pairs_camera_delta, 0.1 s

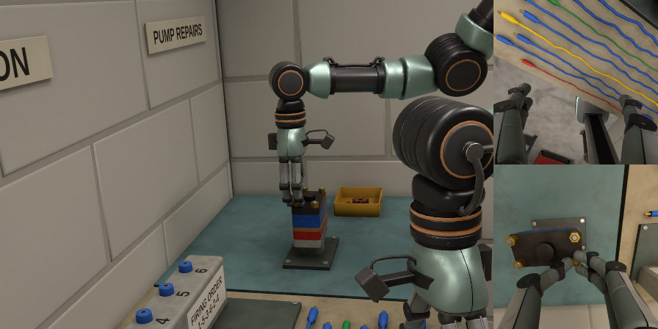R 97 67 1182, 8 96 26, -27 27 -92, 1, tips 0 -13 145, 12 5 146, -12 6 146. L 186 205 560, 8 96 26, -18 -24 95, 126, tips 0 75 145, 12 -74 147, -12 -74 147. Base. Camera 521, -8 -96 -26

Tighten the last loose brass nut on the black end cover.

R: position x=+0 y=-1 z=+0 rotation rx=+2.3 ry=+28.1 rz=+7.5 grip=-1 thumb thumb_x=+0 thumb_y=+12 thumb_z=-5 index index_x=+0 index_y=-7 index_z=-4 middle middle_x=+0 middle_y=-8 middle_z=-3 | L: position x=+0 y=+0 z=+0 | base forward=+0 left=+0 turn_left=+0.0
